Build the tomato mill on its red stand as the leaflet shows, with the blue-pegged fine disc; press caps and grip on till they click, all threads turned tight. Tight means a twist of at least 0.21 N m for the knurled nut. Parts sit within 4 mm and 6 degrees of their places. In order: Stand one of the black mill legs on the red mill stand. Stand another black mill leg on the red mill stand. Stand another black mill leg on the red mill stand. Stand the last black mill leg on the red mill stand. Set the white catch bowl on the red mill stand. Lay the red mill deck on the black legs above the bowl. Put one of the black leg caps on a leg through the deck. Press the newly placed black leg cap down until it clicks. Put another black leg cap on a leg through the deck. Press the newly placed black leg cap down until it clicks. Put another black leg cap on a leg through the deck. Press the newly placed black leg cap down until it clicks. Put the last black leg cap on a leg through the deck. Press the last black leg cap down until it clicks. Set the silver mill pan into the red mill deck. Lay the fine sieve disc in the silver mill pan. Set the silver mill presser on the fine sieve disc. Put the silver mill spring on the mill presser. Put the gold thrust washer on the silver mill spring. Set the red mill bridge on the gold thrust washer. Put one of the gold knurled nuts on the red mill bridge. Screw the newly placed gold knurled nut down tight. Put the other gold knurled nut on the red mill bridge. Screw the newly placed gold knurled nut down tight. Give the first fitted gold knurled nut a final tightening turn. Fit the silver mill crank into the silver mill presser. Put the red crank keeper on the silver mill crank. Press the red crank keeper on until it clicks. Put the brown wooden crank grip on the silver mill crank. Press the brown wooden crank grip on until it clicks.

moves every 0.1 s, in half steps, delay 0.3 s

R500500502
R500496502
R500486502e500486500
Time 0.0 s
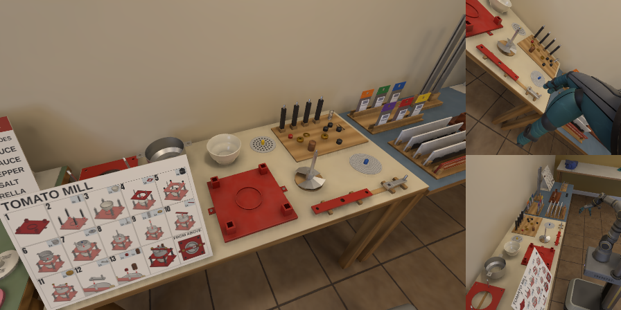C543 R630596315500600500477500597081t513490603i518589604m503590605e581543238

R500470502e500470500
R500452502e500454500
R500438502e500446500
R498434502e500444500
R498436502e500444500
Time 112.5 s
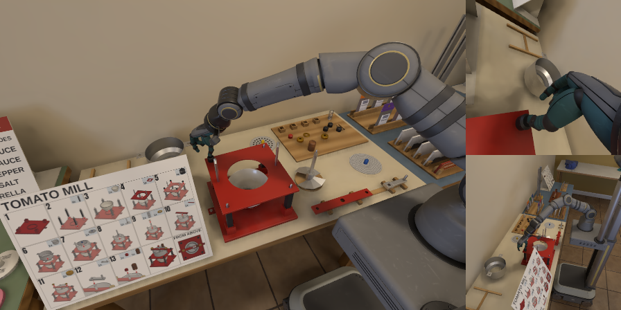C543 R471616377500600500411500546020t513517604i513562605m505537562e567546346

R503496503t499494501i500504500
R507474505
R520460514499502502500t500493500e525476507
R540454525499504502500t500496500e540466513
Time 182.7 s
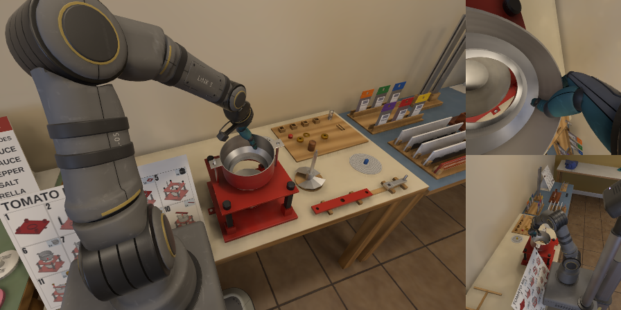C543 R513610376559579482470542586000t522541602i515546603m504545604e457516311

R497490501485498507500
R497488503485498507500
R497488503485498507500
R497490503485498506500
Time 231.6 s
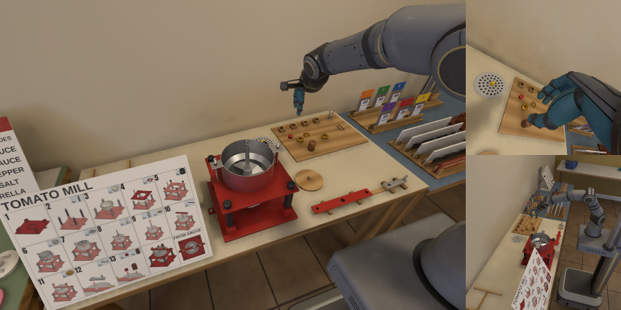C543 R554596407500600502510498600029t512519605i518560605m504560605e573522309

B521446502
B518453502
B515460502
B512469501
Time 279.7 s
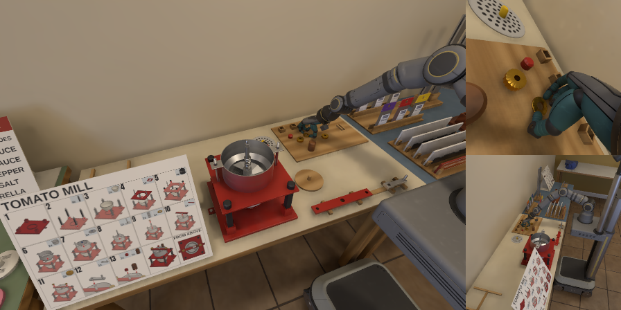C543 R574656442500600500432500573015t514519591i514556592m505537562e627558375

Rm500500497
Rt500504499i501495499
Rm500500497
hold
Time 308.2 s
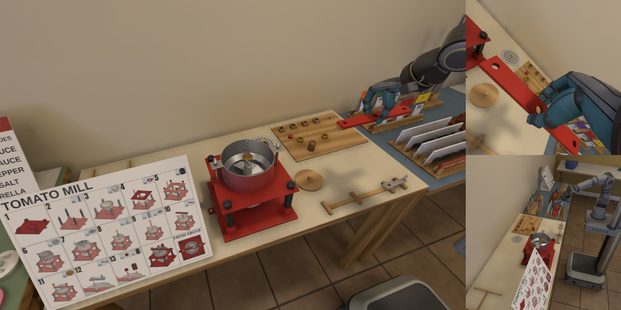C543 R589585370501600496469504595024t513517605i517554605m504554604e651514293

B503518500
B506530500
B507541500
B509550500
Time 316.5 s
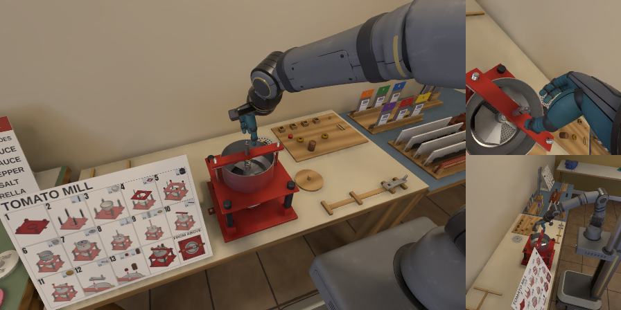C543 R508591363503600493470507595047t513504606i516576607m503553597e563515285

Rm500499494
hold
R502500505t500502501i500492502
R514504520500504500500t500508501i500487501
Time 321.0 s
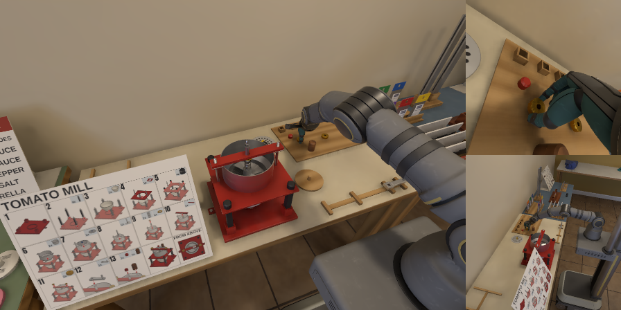C543 R565652432500600500521500598014t513520605i513556606m505537562e561563339

R500496500
R498484499m500500497
R497466497
R491440490500498500500
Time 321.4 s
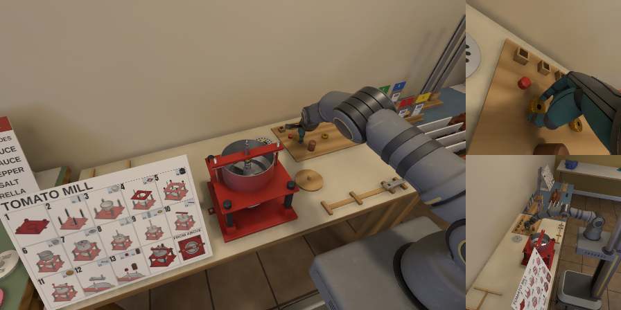C543 R565652432500600500521500598013t513520604i513555605m505537558e561563339

R481416483500494500500i501489497m500500498
R459404467500490500500
R435402450498484499500
R415410439498480499500m500501498
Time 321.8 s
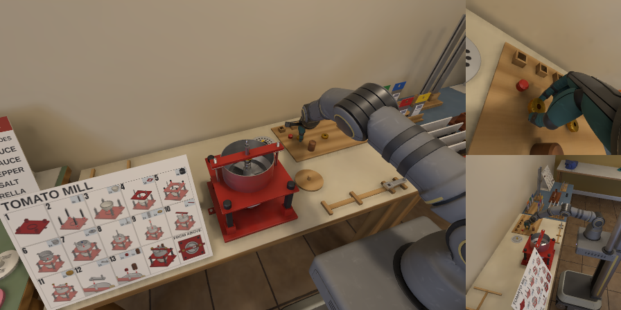C543 R564646431500600500521500598013t513521604i514555605m505537556e561557337

R403420432498476499500
R395426430497476501500e469438432
R391430430497474501500
R391432430497474501500
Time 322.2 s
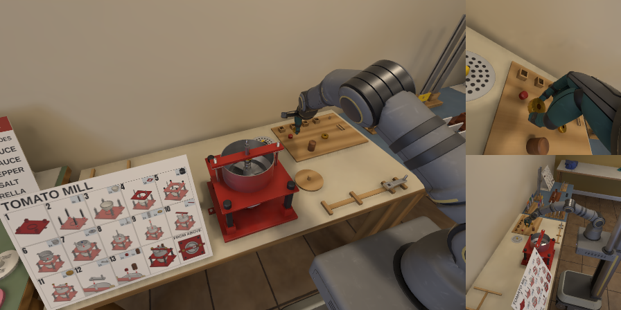C543 R554632424500600500512500599013t513521604i513555605m505537553e557544328

R391432430498474499500
R391432430498474499500
R391432430499476502500
R393432429499476502500
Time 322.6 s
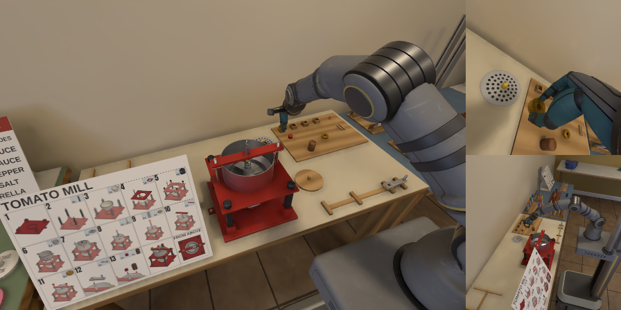C543 R537621413500600500498500600013t513521604i513555605m505538553e552536318

R394432427499476502500
R395432423498474499500
R396432422497474501500
R400438417497474501500
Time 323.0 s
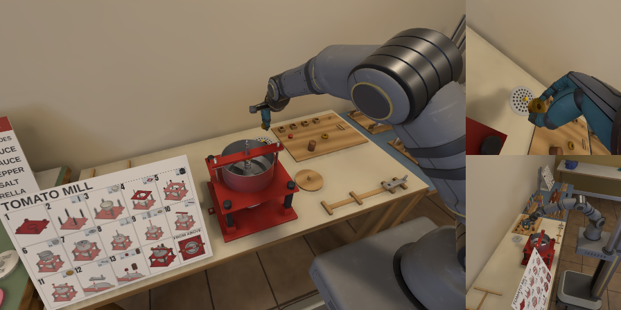C543 R519610402499600499485500599013t513521604i513555605m505538553e550530309

R400446410497472501500
R405456401500472500500
R408466394500472500500
R419474385499472502500
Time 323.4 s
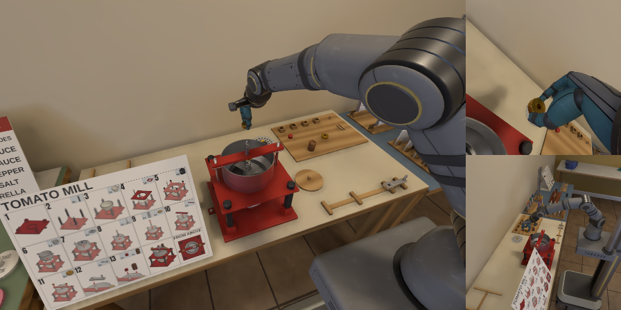C543 R502600390499600498471501596013t513521604i513555605m505538553e549527301

R432480379497472501500
R453484378497476501500
R474486385498480499500
R495490405500486500500
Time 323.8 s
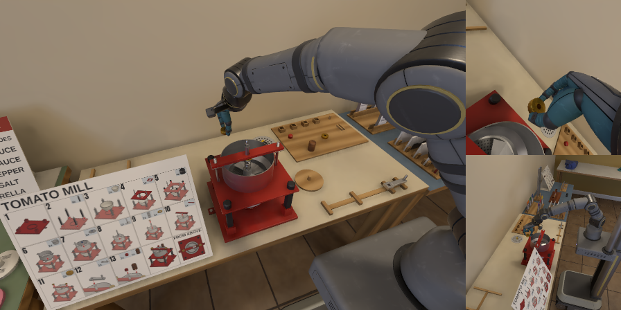C543 R487595374499600499457501590013t513521604i513555605m505538553e550524293

R507494431500490500500
R512498460
hold
hold
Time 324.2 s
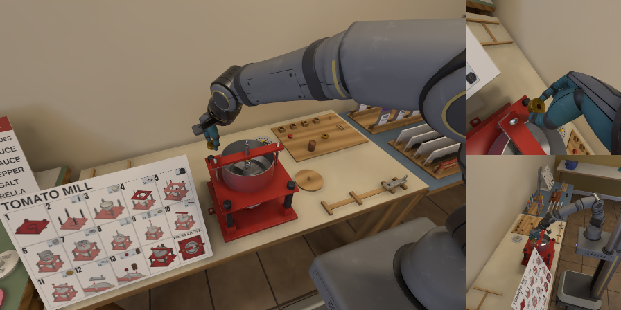C543 R482593356499600498447501585013t513521604i513555605m505538553e555519286

R503498499498500499500
Re496502494
hold
hold
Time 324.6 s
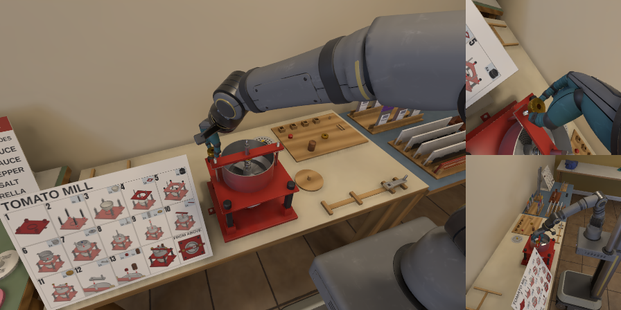C543 R483593352499600498446501584013t513521604i513555605m505538553e556518285

hold
hold
R503508503t502511498i501489497
R503516503501500503500
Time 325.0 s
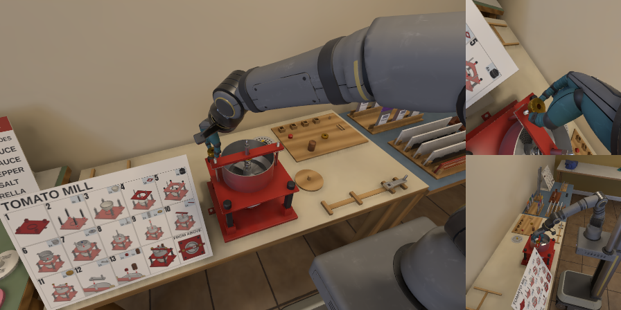C543 R483593352500600498446502584013t513521604i513555605m505538553e556518284

R505522504
R503520503
R504518501
R502516501
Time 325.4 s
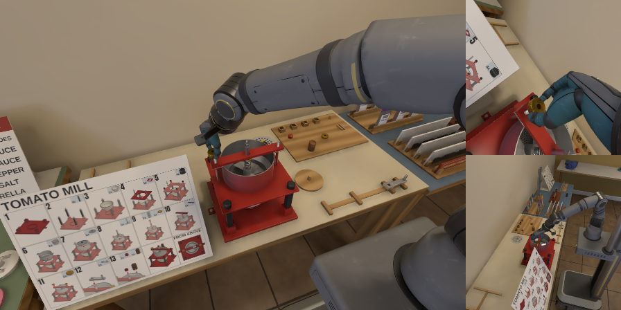C543 R484595352499600498446501584013t514521604i513555605m505538553e555519284

R502514501
R502512501
R502508501
hold
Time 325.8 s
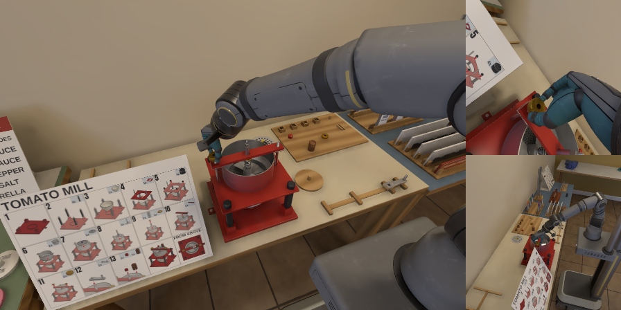C543 R484598352499600498446501584013t514521605i513555605m505538553e554519284

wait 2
Rt500506499i501494499
Rt500499500i500499500
Ri500501500
Rt500498500i500501500
Rt500498500i500502500
Rt500497500i500503500
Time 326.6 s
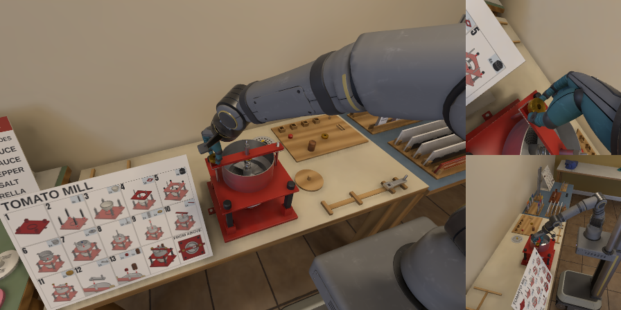C543 R484599352499600498446501584016t514519605i513557605m505538553e554520284

R501498503t500492500i500509500m500499504
Rt499488500i500514500m500500505
Rt499489500i500513500m500500505
R501500503m500500505
R501500504m500499504
R500502506503500499500m500499504
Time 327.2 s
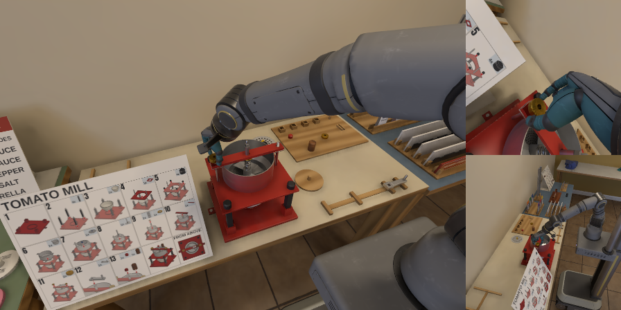C543 R484599352499600498446501584030t513510605i512568606m505537556e554520284

R497502508
R495504509
R494504513503500499500
R494504513
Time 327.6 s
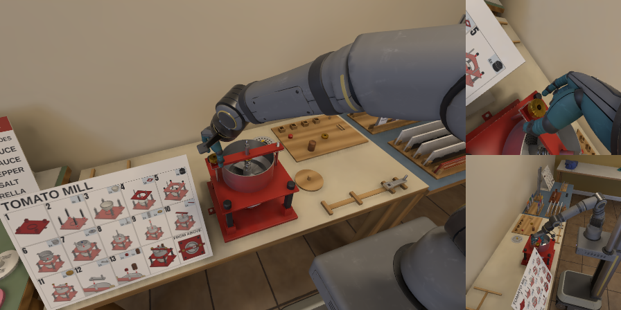C543 R483599353499600499446501584037t513505605i512573605m505536562e553520284

hold
hold
hold
hold
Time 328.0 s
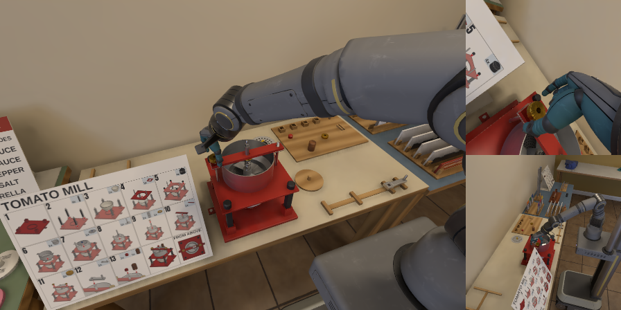C543 R482600355500600500446500584038t513505605i512574605m505536562e551521285

R487498506
R473498512
R462498517
R463498521
R472500526t501505500
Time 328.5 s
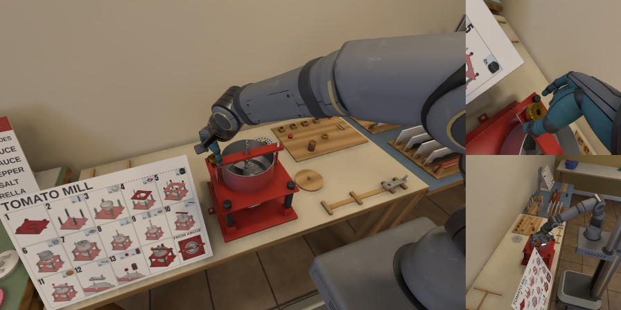C543 R481600355500600500446500584038t513505605i512574605m505536562e550522286

R484500535t501507500
R500500538t500509500
R512498538
R527498531t496508501
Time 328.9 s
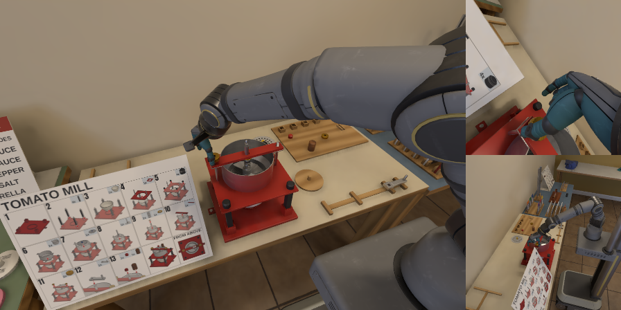C543 R476600358500600500446500584043t514500604i512574605m505536562e546526288

R535500521t494505500
R540500507t493501500
R537500492t492497500
R529500478t494494500
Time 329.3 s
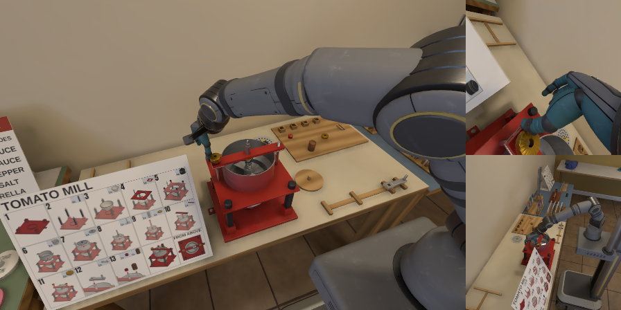C543 R477599363500600500446500584033t518510605i512574605m505536562e547525291

R519502469t496492500
R505500466t499492500
R492500468t501493500
R479500474t503494500
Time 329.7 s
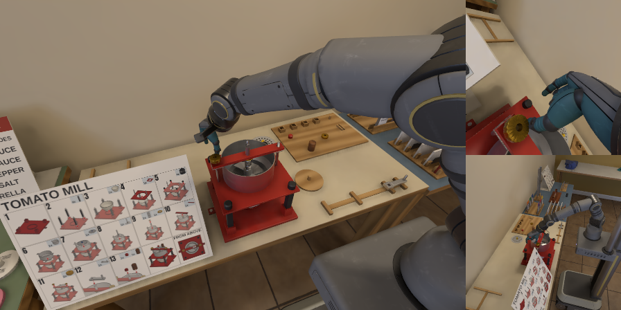C543 R482600362500600500446500584032t509510605i512574605m505536562e550523289

R471500481t506495500
R465498496t508497500
R465498509t510501500
R472498524t509504501
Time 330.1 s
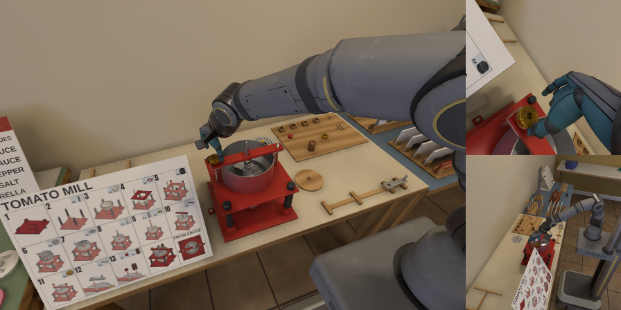C543 R481600357500600500446500584040t505503604i512574605m505536562e550523287

R482498534t506507501
R498498537t503507500
R513498536t500507500
R526500528
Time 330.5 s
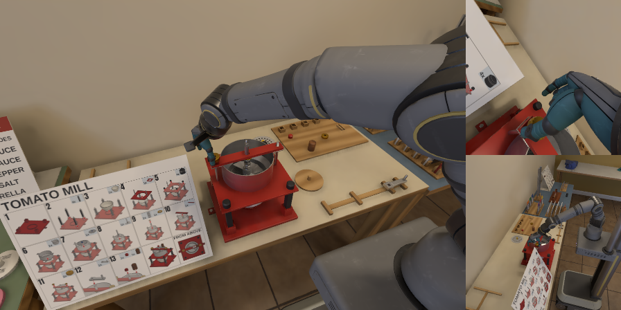C543 R476600358500600500446500584044t516499604i512574605m505536562e546525288

R533500520t495504500
R538500507t493502500
R538500494t491499500
R532500481t490495500
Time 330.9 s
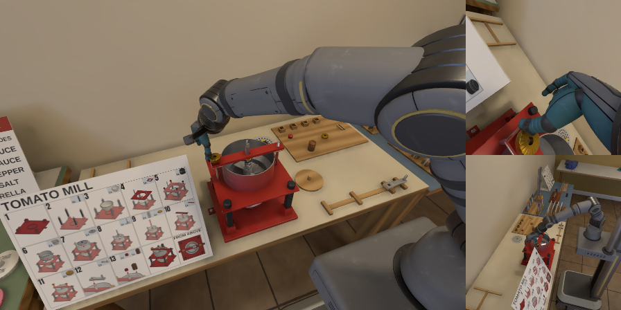C543 R477600363500600500446500584035t521507604i512574605m505536562e547525291

R521502469t491492500
R506502464t495490500
R492500463t498490500
R480500472t502491500
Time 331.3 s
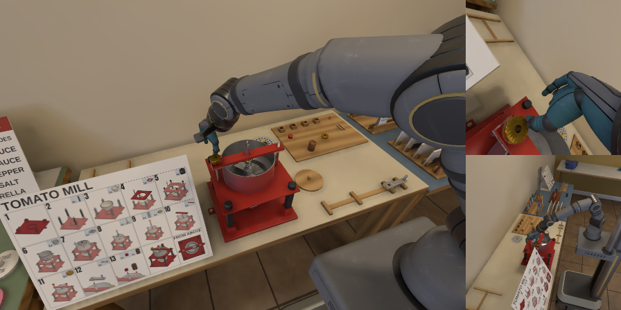C543 R482599362500600500446500584029t512513604i512574605m505536562e550523289

R471500481t505493500
R466500495t508496501
R465498509t509500501
R473498522t509503501
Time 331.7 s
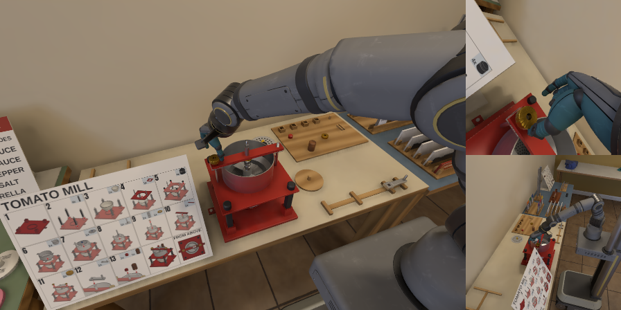C543 R481600357500600500446500584040t504502603i512574605m505536562e550523287

R483498532t507508501
R498500537t504510501
R510498537t501511501
R523500531t499511501
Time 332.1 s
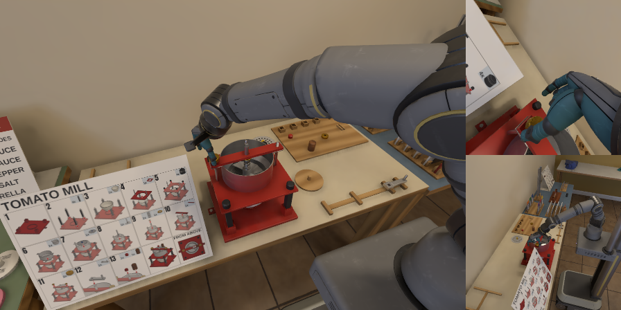C543 R476600358500600500446500584047t514496604i512574605m505536562e547525289

R534500523t495509500
R540500507t492505500
R538500494t490501500
R531500479t491496500
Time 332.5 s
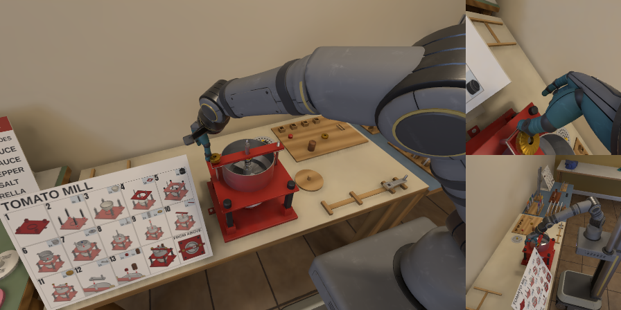C543 R477599363500600500446500584035t522507605i512574605m505536562e547525291

R521502469t492493500
R505502466t495491499
R493500466t499490499
R480500472t502490500
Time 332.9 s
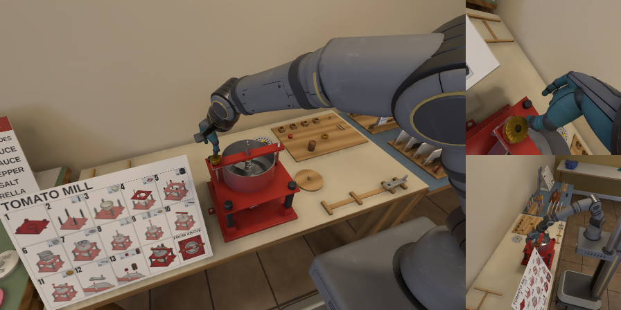C543 R482599362500600500446500584028t512514604i512574605m505536562e550522289

R471500479t505491500
R464498494t508495501
R463498504t510499501
R465498505t511503501
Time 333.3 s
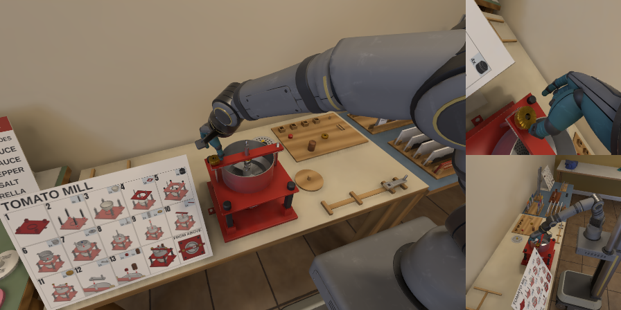C543 R481600357500600500446500584039t504504603i512574605m505536562e550522287

R471500498t509506501
R496500486t504507500
R523498476t499504501
R546498484t496503500
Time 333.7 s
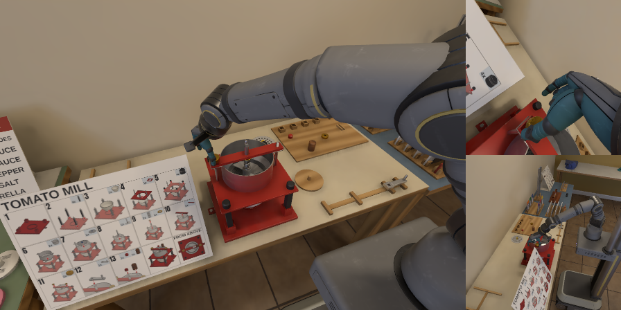C543 R475599357500600500446500584043t514500604i512574605m505536562e547525288

R553498499
R540500506
hold
R511500504
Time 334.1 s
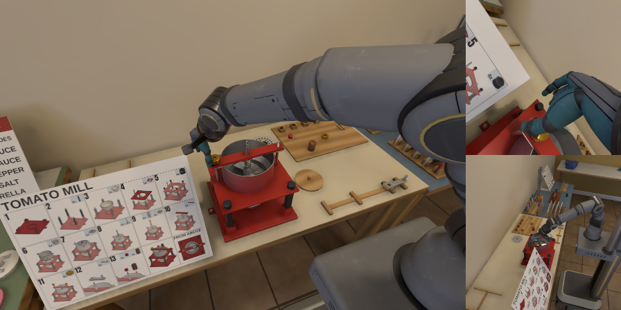C543 R478600354500600500446500584038t514505605i512574605m505536562e550522285

hold
hold
hold
R485500506
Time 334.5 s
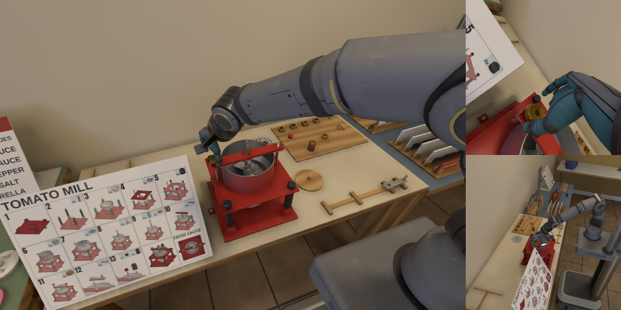C543 R482600355500600500446500584037t513505604i512574605m505536562e552521286

R471500509
R461498514
R464498519
R474498527
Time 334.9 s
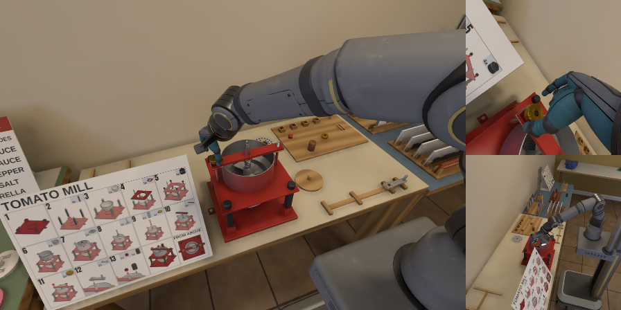C543 R481600355500600500446500584038t512504604i512574605m505536562e551522286

R484500533
R500500538t499506501
R512498538t498508501
R527500533t496508501
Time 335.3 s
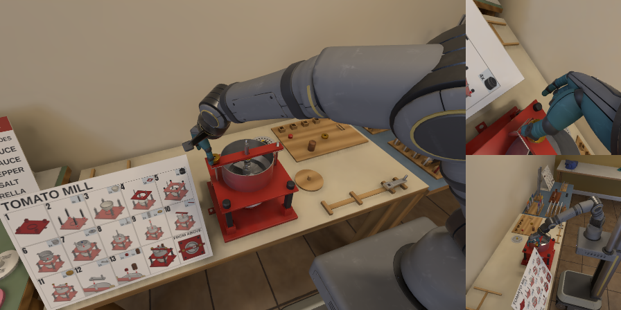C543 R476600358500600500446500584042t515500604i512574605m505536562e547525289

R536500523t493507500
R540500507t491503500
R537500492t491499499
R529500478t493495500
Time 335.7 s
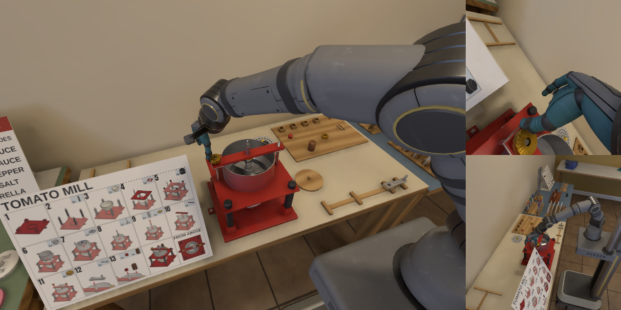C543 R478600363500600500446500584032t517510605i512574605m505536562e547525291

R521500469t496493500
R505500468t500493500e505492474
R494500468t502494500e496498475
R479500474t504493500
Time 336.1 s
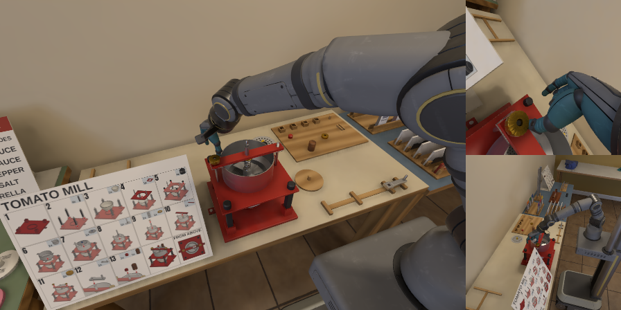C543 R482600361500600500446500584032t508510605i512574605m505536562e551522289

R472500478t507494500
R472498478t509497500
R483498477t509501500
R506498487t507503500
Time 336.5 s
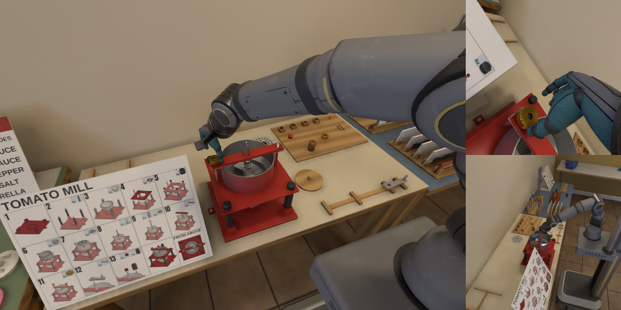C543 R481600356500600500446500584041t506502604i512574605m505536562e550522286

R530500500t501503500
R533500507t498503501
hold
hold
